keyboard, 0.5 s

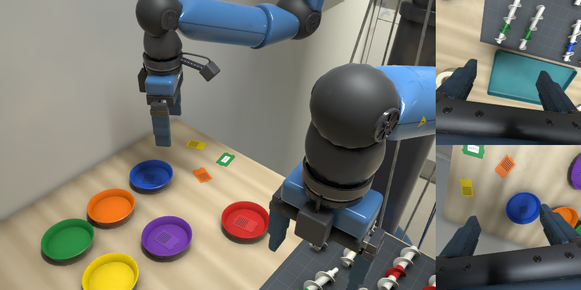R -93 474 661, 0 100 0, -11 0 -99, 94. L 122 424 309, 0 100 0, 80 0 -60, 94. Camera 1400, 0 62 78, 100 -1 0

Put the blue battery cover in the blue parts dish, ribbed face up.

esc
